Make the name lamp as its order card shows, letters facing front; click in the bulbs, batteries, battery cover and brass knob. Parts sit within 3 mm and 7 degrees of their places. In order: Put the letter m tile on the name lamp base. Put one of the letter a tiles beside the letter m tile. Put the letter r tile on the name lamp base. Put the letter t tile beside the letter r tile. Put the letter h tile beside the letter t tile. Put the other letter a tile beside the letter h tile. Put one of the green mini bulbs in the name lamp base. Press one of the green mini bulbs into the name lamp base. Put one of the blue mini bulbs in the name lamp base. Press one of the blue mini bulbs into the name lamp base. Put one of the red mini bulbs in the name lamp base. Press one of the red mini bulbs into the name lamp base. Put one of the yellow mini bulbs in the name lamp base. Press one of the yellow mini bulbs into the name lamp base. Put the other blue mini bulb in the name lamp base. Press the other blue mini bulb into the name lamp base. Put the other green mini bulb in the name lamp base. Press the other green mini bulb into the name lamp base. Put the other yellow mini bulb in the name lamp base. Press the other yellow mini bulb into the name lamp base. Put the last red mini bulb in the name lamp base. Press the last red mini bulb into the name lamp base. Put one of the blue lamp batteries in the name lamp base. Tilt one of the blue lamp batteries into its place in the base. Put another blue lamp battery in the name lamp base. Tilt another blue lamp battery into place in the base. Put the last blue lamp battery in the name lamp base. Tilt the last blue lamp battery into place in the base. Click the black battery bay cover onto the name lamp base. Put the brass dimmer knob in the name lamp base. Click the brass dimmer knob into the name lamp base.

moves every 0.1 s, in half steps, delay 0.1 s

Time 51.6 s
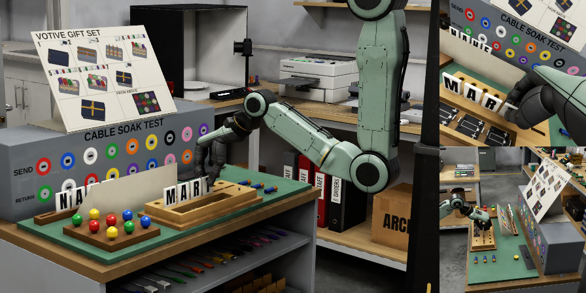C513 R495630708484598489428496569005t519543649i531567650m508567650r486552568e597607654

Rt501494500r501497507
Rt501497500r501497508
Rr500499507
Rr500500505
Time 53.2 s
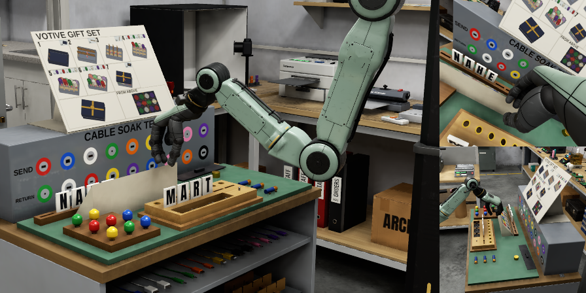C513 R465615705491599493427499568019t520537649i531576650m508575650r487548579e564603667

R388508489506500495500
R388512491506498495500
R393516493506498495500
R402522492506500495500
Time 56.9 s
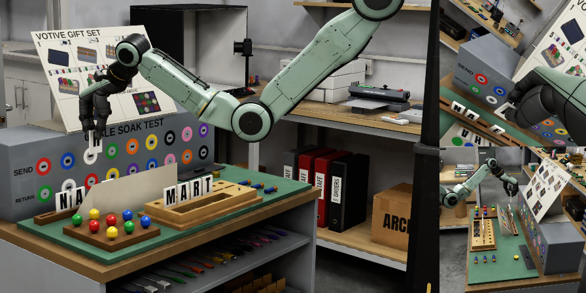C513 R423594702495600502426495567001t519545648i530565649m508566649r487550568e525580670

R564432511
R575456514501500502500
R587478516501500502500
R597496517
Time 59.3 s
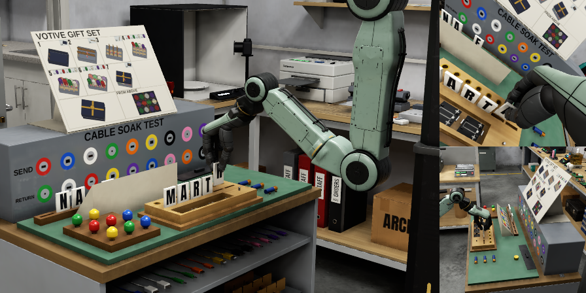C513 R503623717498600502425497566001t519545648i530565649m508566649r487551567e592607656

hold
hold
hold
R500500500501502498500
R501502498
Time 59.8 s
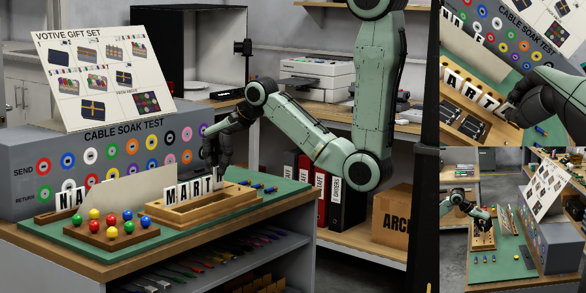C513 R503625717498600502425497566001t519545648i530565649m508566649r487551567e593607656

R500506500
R500508500
R500510500
R500510500
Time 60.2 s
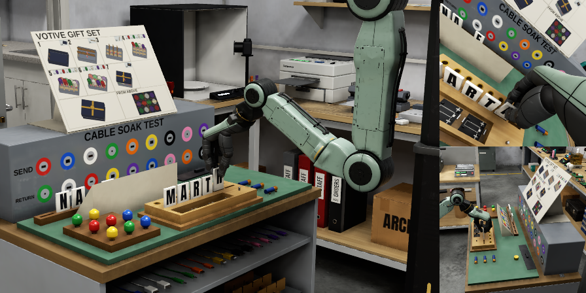C513 R503626717498600502425497566001t519545648i530565649m508566649r487551567e593607656

R500510500
R500510500
R500510500
R500510500
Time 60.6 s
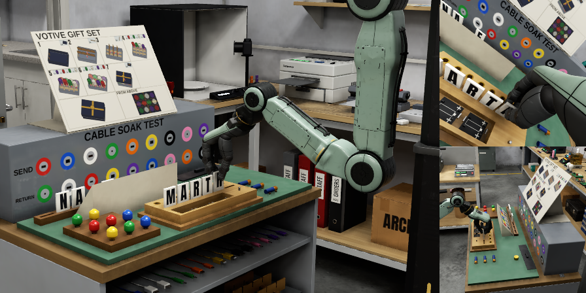C513 R503628717498600502425498566001t519545648i530565649m508566649r487551567e594607655

hold
R500502500
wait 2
Rt500507498i500496499m500497499
Rt500501500i500499500m500499500
Rt500499500i500501500m500501500
hold
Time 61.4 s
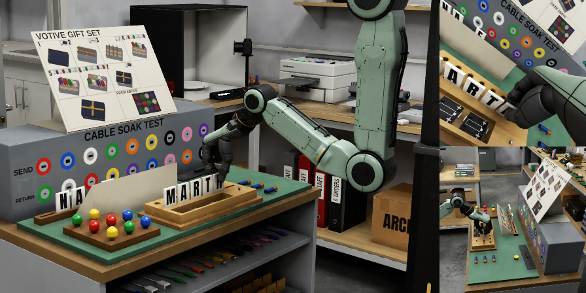C513 R503629717498600502425497567003t519544649i530566650m508566650r487551567e595607655

Rt500500499i500501500m500501500
Rt500499500i500501500m500501500
Rt500496500i499505500m500505500
Rt500492500i500508500m500508500r500498505
Rt500494500r500499506
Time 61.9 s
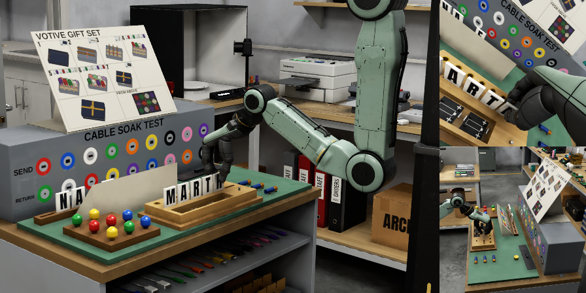C513 R503630717498600502425497567010t519541648i530569650m508570650r487551567e595607655

Rt500497500i501504500r500500508
Rr500499507
Ri500501500
R500492500r500498503
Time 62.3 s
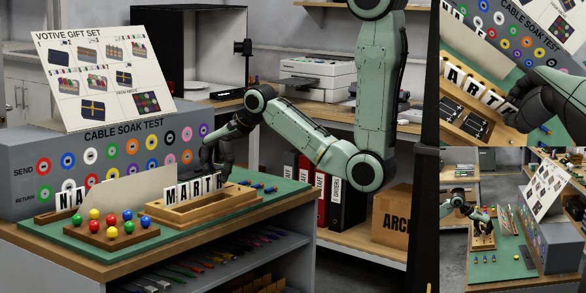C513 R503630717498600502425497567020t519536648i531575650m508575650r487549577e595607655

R500474500r500499502
R496458499
R489452497
R471456493
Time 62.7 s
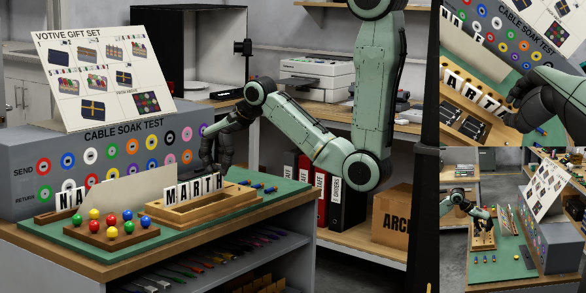C513 R502623716498600502425497567020t519536648i530576650m508575650r487548579e593607656

R442464485498500499500
R418474480
R405482476
R399488474
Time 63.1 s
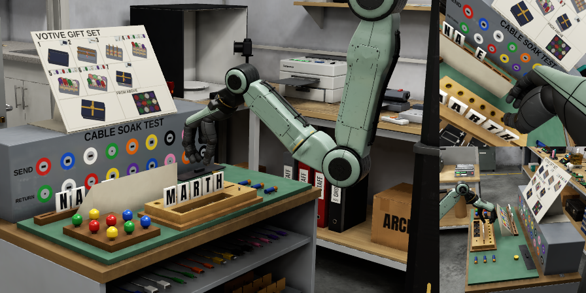C513 R488616713498600501426498567020t519536648i530576650m508575650r487548580e581607662

R398492471500500500500
R397496473
R397500473
R399502474498498499500
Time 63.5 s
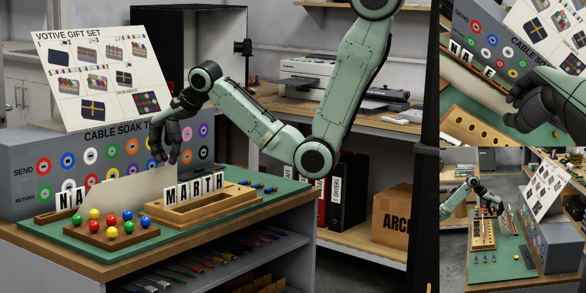C513 R468615708499600501426499567020t519536648i530576650m508575650r487548580e563603666

R399502474
R397504475
R397508473
R399510474
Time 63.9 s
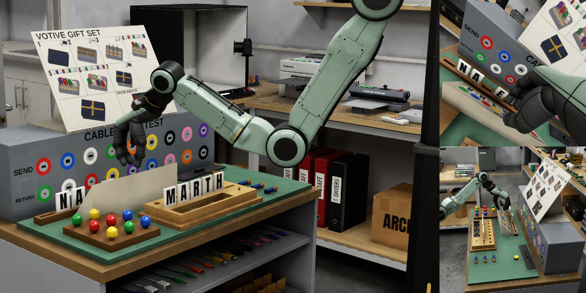C513 R443615701501600500425500566020t519536648i530576650m508575650r487548580e546596667

R399514476
R403520475
R411526477
R424532481499500502500
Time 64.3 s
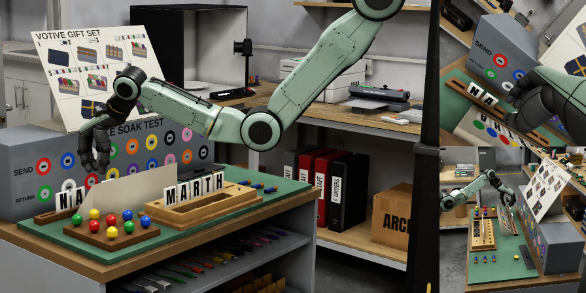C513 R421619695501600500425501566020t519536648i530576650m508575650r487548580e530585666

R450538487
R473542494
R489540501
R499536504
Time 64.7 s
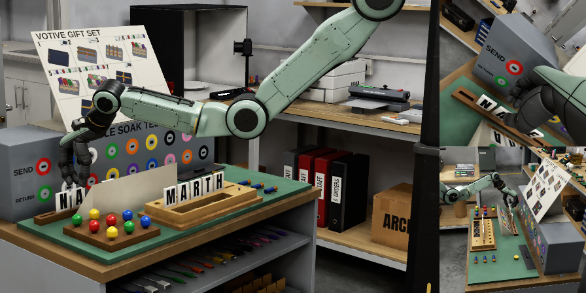C513 R411626692501600500425501566020t519536648i530576650m508575650r487548580e521578665

R501534502
R502528501
R500514500
R500504500
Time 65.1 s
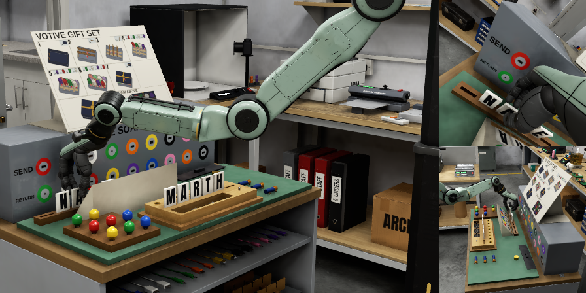C513 R411634692500600500425500566020t519536648i530576650m508575650r487548580e521578665

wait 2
Rt500501500i500498500m500498500
Rt500504500i500495500m500495500
hold
Rt500503500i500495500m500495500
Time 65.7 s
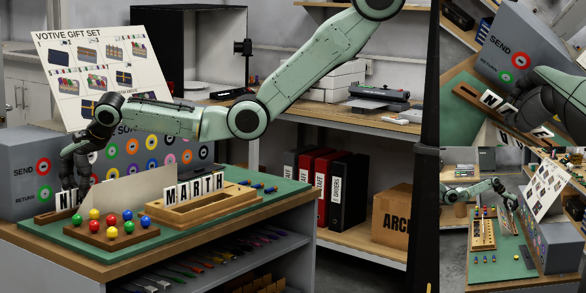C513 R411634692500600500425500566016t519537648i530574650m508573650r487548580e522578665

Rt500503500i500495500m500495500
Rt500503500i500495500m500495500
Rt500503501i500495500m500495500
Rt500503501i500495500m500495500
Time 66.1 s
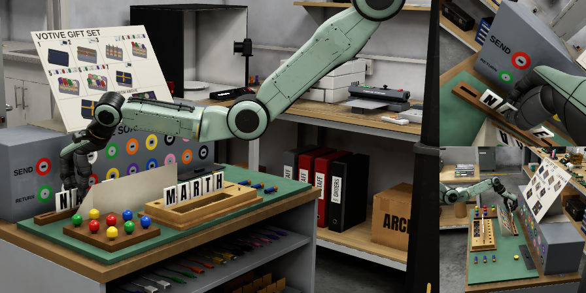C513 R411634692500600500425500566005t519542648i531566650m508566650r487548580e522578665

Rt500501500i500499500m500499500
Rt501507497i499498498m500498498r500501498
Rt502513495i499495498m500495497r500500496
Rt502515494i499494497m499494496
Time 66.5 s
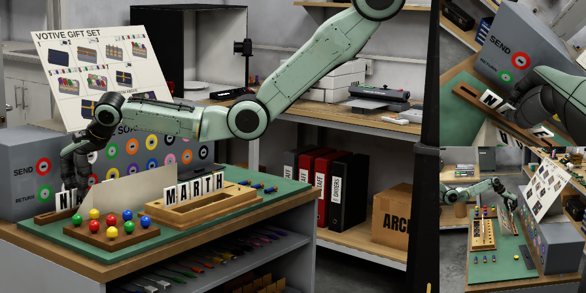C513 R411634692500600500425500566002t520543648i530565650m508565650r487549578e522578665

R500494500t501514495i499492497m499493496r500500496
R500476500t501514496m499492497r500500497
R502458501i498493498m500493497r500500497
R502444501r500501497
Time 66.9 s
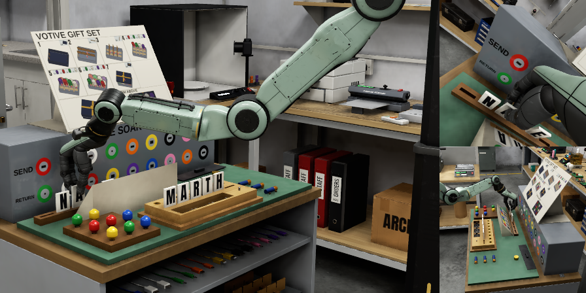C513 R410630692500600500425500566001t519544648i531564649m508564650r487548574e522578665

R508436502
R519424508r500501497
R538424513
R559434520r500501497
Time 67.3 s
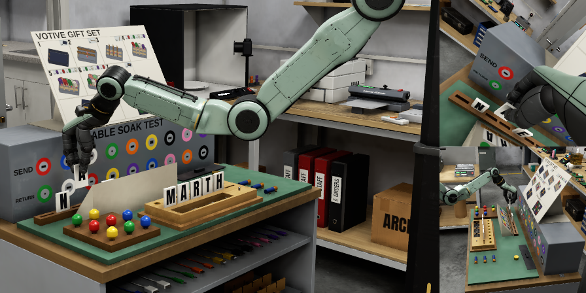C513 R414615694499600500425499566001t519544648i530564650m509564650r487550570e522579666

R578450526500500500500
R589468529
R597484533r500501499
R598494534501500498500
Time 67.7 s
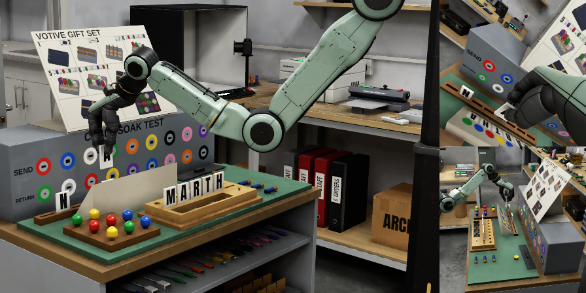C513 R431605699498600500425498566001t519544648i530564650m509564650r487551568e531586668

R599498532
R601498532
R601498532
R598498534501500498500
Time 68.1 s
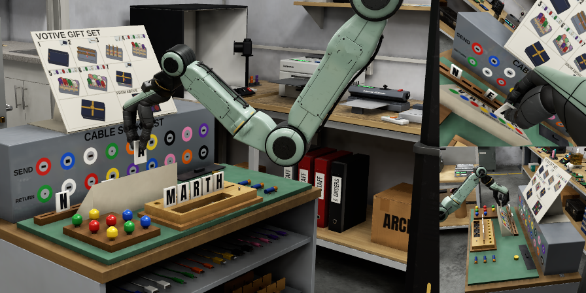C513 R453604706498600501425498566001t519544648i530564650m509564650r487551567e546595669

R598498534
R600498534501500498500
R601498532
R599498532
